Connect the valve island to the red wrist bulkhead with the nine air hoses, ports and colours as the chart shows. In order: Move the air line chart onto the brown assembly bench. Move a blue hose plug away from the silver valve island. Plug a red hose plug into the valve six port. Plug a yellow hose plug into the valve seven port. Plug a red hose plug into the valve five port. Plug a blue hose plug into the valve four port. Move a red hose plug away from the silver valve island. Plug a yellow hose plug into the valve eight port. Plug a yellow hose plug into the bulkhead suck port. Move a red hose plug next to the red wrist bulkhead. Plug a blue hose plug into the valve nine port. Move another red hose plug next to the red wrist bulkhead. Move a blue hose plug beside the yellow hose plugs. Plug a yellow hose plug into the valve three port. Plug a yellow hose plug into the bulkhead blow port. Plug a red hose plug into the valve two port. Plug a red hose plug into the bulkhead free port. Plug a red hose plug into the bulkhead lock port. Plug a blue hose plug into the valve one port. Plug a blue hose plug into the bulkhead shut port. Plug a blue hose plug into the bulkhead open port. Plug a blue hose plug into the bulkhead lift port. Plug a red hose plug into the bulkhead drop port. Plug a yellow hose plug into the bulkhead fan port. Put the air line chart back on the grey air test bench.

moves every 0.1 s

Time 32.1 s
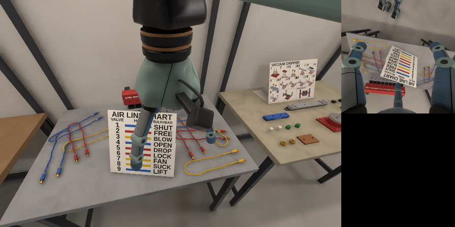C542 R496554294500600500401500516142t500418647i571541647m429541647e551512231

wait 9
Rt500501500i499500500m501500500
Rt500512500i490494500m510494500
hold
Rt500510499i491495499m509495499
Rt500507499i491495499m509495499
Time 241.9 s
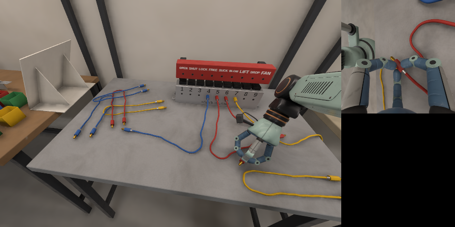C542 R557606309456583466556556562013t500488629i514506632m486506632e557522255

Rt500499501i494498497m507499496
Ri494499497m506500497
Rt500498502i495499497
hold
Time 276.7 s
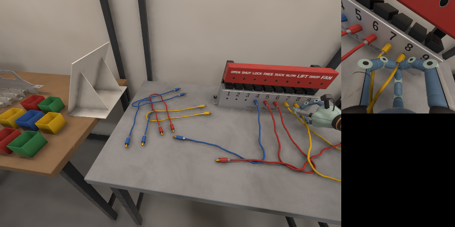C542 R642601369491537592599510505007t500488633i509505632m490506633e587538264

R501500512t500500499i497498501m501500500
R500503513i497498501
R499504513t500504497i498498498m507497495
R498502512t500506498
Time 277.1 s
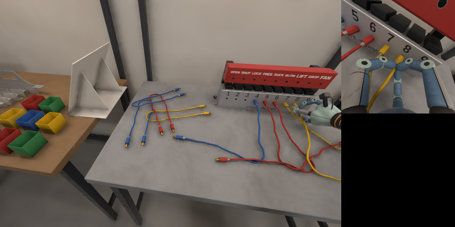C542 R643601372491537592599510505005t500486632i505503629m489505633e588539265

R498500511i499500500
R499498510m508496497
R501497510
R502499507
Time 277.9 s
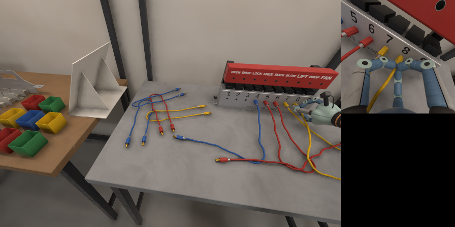C542 R643600372491537592599510506004t500487632i505503630m490506633e589540265

R500505508
R499504508
R499502507
R499502504
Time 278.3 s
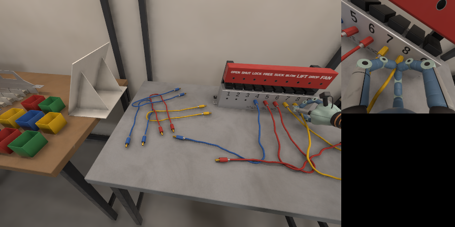C542 R643601372491537592599510506004t500487632i505503630m490506632e588540265

R498502500
R498502498
R498502497
Ri497498498m506495495
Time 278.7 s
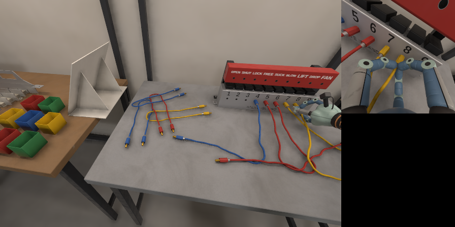C542 R642601371491537592599510505004t500489633i506504631m491507634e587539264

R499501498t500505497m507494495
Ri495497497m508494494
Rt500506496i495496496m509493493
Ri494496496
Rt500507495i493496495m510492491
hold
Rt500503497i498498498m505495494
Rt500494498i507504500m496500497
Rt500488501i513507502m489504499
Rt500488502i514508503m488505500
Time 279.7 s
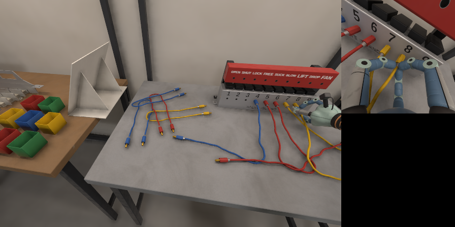C542 R642601370491537592599510505012t500484632i511506631m489507632e587539264

Rt500492501i509505502m490505501
Rt500498499m496502500
hold
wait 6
R500500499
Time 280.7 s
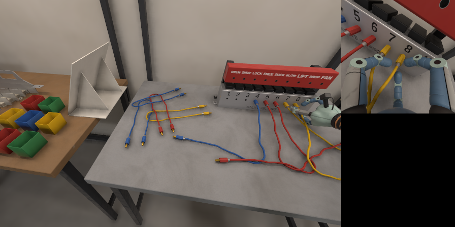C542 R642601370491537592599510505030t500477632i520511633m480511632e587538264

R499500494
R498500486
R498498477
R499497471
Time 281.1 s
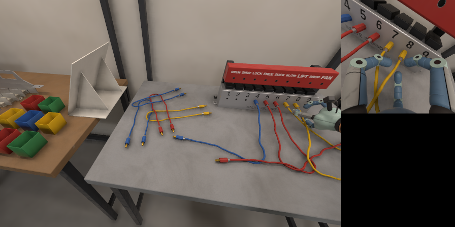C542 R642601366492537592599510505030t500477633i520511633m480511632e586535261

R502495468
R506492467
R509489471
R510488478
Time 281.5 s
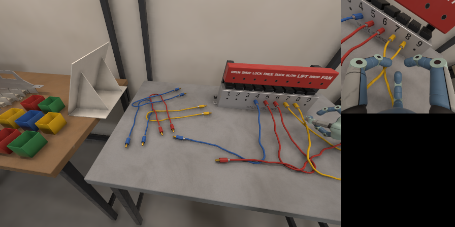C542 R644598350492537592599509505030t500477633i520511633m480511632e584530255

R507492489
hold
hold
hold
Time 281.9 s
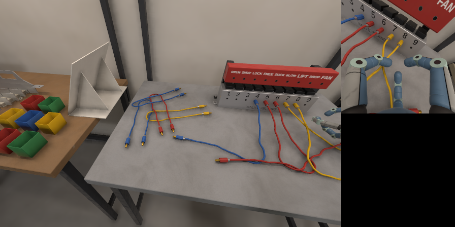C542 R645596347491537592599510505030t500477633i520511633m480511632e584530253

hold
R504499490495502502500t500501500i499500500m501500500
R508497479491504505500
R510495471487506508500
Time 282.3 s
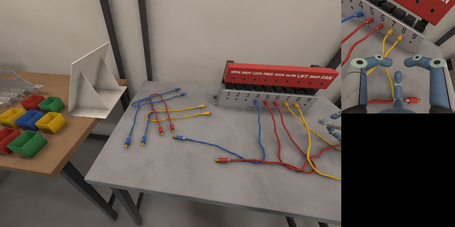C542 R647595341493545589599515500029t500478633i519511633m481511632e583528252

R511495467482508509500
R511495467480511509500
R510495470480512508500
R509496474480513506500
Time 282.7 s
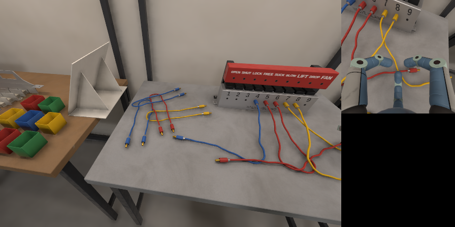C542 R652594327499568573594525478028t500478633i519511633m481511632e579524247

R508496475480515505500
R507496476482516503500
R508496477483517502500
R507497478484518500500
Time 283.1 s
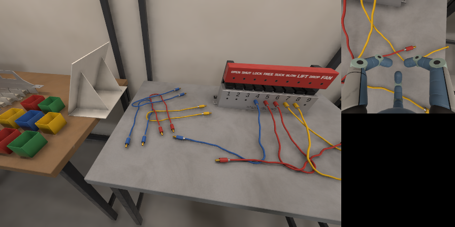C542 R656593315510585552584520450028t500478633i519511633m481511632e574522245

R507497478484519499500
R506497478485520497500
R507498479487520496500
R507498478488520495500
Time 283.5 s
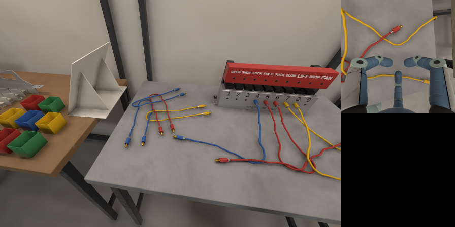C542 R659592306524592531568507427028t500478633i519511633m481511632e570520244

R507497477489521493500
R507498477490521491500
R507499476491521490500
R508501474492520489500
